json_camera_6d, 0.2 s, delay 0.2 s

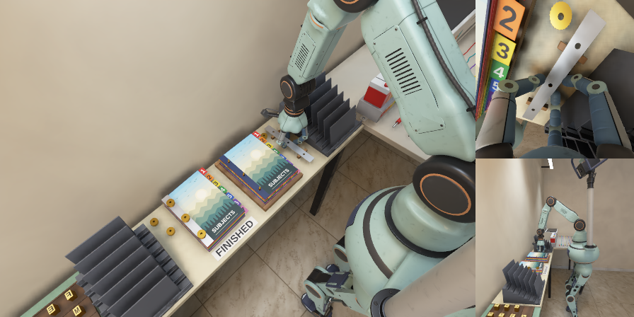R 181 -62 983, 6 56 82, 72 -60 35, 28, tips 0 -26 147, 18 12 146, -16 11 146. Base. Camera 803, -6 -57 -82
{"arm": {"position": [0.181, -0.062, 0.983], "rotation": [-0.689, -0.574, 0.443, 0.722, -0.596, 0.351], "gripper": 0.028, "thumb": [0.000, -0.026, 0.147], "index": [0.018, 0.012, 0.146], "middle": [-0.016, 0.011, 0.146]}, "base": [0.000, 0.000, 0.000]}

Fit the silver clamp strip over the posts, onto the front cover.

{"arm": {"position": [0.180, -0.064, 0.982], "rotation": [-0.689, -0.574, 0.443, 0.722, -0.596, 0.351], "gripper": 0.013, "thumb": [0.000, -0.021, 0.146], "index": [0.017, 0.009, 0.145], "middle": [-0.014, 0.008, 0.145]}, "base": [0.000, 0.000, 0.000]}
